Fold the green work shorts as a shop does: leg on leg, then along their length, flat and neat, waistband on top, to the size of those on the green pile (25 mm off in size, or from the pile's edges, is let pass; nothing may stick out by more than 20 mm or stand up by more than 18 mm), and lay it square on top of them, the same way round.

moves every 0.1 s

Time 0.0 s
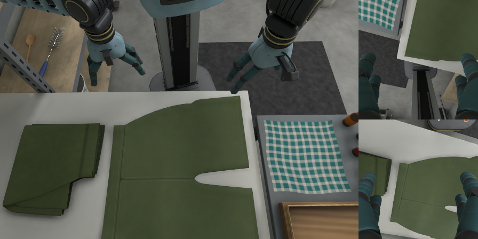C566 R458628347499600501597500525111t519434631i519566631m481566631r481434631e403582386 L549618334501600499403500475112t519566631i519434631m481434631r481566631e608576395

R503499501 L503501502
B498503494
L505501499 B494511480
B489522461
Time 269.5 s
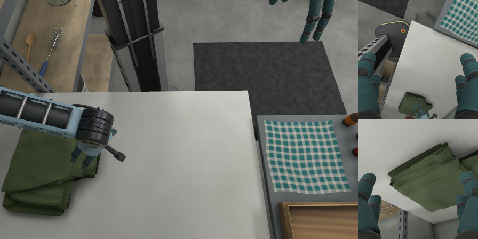C566 R439660304465593513448493415111t518434631i519566631m481566631r481434631e391571310 L569596361491600497536500407112t518566631i519433631m481434631r481566631e597538436

R530505500502483502500
R530507500502484502500
R528508501502485501500
R525509501502486501500
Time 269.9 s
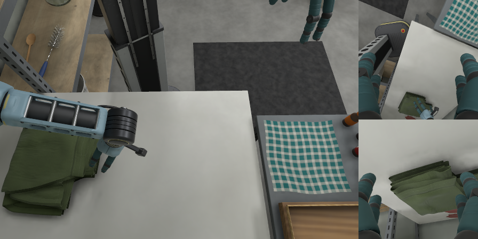C566 R449663303461592509465495406111t518434631i519566631m481566631r481434631e402576307 L570596361491600497536500407112t518566631i519433631m481434631r481566631e597538436

R517507501502490501500
hold
R502501501500498500500
hold
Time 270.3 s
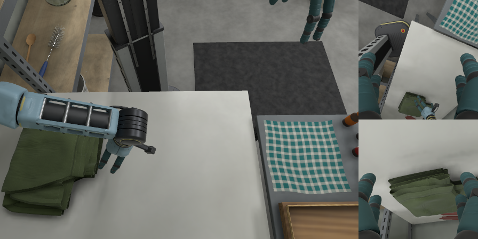C566 R452664303460591508472496404111t518434631i519566631m481566631r481434631e407578307 L570596361491600497536500407112t518566631i519433631m481434631r481566631e597538436

hold
hold
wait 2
R499500500
R498500499
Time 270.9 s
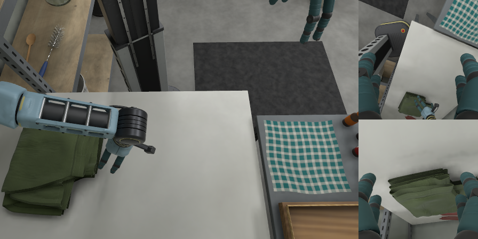C566 R452664303460591507472495404111t518434631i519566631m481566631r481434631e406578307 L570596361491600497536500407112t518566631i519433631m481434631r481566631e597538436

hold
hold
hold
R506503502501495500500
R512507503502490500500
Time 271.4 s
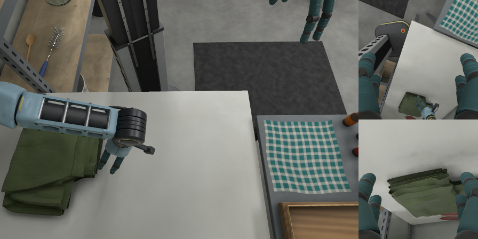C566 R452664303460591507473496404111t518434631i519566631m481566631r481434631e407578307 L569596361491600497536500407112t518566631i519433631m481434631r481566631e597538436

R516510503502488501500
R515512502502488501500
R513513502501490501500
R511514502501491501500
